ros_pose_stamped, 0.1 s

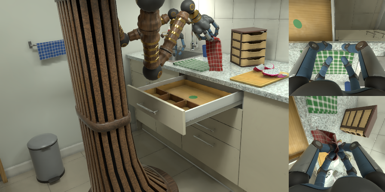R 669 -32 1164, 71 0 -71, 50 -71 50, 7, tips 0 -15 174, 10 0 171, 3 11 171, -10 -3 171. L 638 315 1028, 0 0 -100, -71 71 0, 50, tips 0 35 179, 35 0 179, 0 -35 179, -34 0 179. Base. Camera -528 -1170 1413, 47 81 -35, 84 -53 -8
right_pose: {position: {x: 0.6688, y: -0.0317, z: 1.1640}, orientation: {x: 0.853, y: 0.353, z: 0.354, w: 0.146}}
right_gripper: {position: 0.0070}
right_thumb: {thumb_x: 0.0000, thumb_y: -0.0154, thumb_z: 0.1735}
right_index: {index_x: 0.0102, index_y: -0.0004, index_z: 0.1709}
right_middle: {middle_x: 0.0025, middle_y: 0.0112, middle_z: 0.1708}
right_ring: {ring_x: -0.0103, ring_y: -0.0027, ring_z: 0.1708}
left_pose: {position: {x: 0.6381, y: 0.3148, z: 1.0281}, orientation: {x: 0.383, y: -0.924, z: 0.002, w: 0.001}}
left_gripper: {position: 0.0495}
left_thumb: {thumb_x: 0.0000, thumb_y: 0.0345, thumb_z: 0.1792}
left_index: {index_x: 0.0346, index_y: 0.0002, index_z: 0.1790}
left_middle: {middle_x: 0.0001, middle_y: -0.0346, middle_z: 0.1790}
left_ring: {ring_x: -0.0343, ring_y: 0.0001, ring_z: 0.1788}
base: {forward: 0.0000, left: 0.0000, turn_left: 0.000}

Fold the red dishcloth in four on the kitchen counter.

right_pose: {position: {x: 0.6630, y: -0.0320, z: 1.1643}, orientation: {x: 0.853, y: 0.353, z: 0.354, w: 0.146}}
right_gripper: {position: 0.0000}
right_thumb: {thumb_x: 0.0000, thumb_y: 0.0026, thumb_z: 0.1611}
right_index: {index_x: -0.0135, index_y: -0.0003, index_z: 0.1529}
right_middle: {middle_x: 0.0005, middle_y: -0.0132, middle_z: 0.1530}
right_ring: {ring_x: 0.0134, ring_y: 0.0004, ring_z: 0.1534}
left_pose: {position: {x: 0.6380, y: 0.3148, z: 1.0282}, orientation: {x: 0.383, y: -0.924, z: 0.002, w: 0.001}}
left_thumb: {thumb_x: 0.0000, thumb_y: 0.0346, thumb_z: 0.1792}
left_index: {index_x: 0.0347, index_y: 0.0002, index_z: 0.1789}
left_middle: {middle_x: 0.0001, middle_y: -0.0347, middle_z: 0.1790}
left_ring: {ring_x: -0.0344, ring_y: 0.0001, ring_z: 0.1787}
